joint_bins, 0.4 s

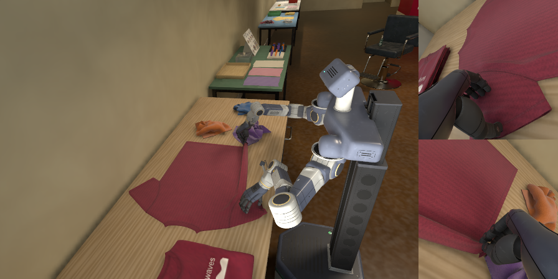R joints 56 69 -75 101 55 -85 37, 507 -239 881, -17 1 -99, 99 1 -17, 0, tips 14 44 122, 22 53 126, 2 48 124, -12 47 122, -28 49 109. L joints 59 86 -113 132 36 -89 111, 377 231 835, 0 0 -100, -86 -51 0, 60, tips 15 -9 124, 21 -85 125, 4 -84 125, -13 -85 122, -28 -87 109. Torso joints 501. Base. Camera 216 1125 1801, 30 -79 -54, -95 -30 -9

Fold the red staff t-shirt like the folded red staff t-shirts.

128 128 128 128 128 128 128 0 128 128 128 128 128 128 128 128 128 128 128 128 128 128 128 129 129 129 126 129 130 125 91 128 117 128 128 140 128 128 140 127 128 140 128 128 138 128 128 128 128 128
